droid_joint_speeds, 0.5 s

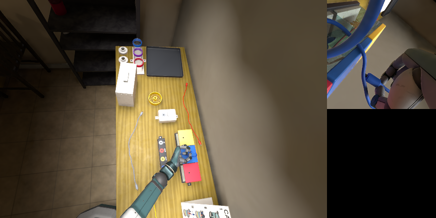R joints 64 82 52 -40 -85, 399 -786 961, -20 -97 -10, 98 -20 2, 0, tips 18 37 106, 19 52 107, 6 45 63. Torso joints 718. Base. Camera 385 -480 1818, 32 -26 -91, -35 -93 14

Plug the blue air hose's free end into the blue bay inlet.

[0.00, 0.10, -0.09, -0.04, 0.08, 1.00, 0.000, 0.000, 0.000, 0.000, 0.000, 0.000, 0.000, 0.000, 0.000, 0.000, 0.000, 0.000, 0.000]
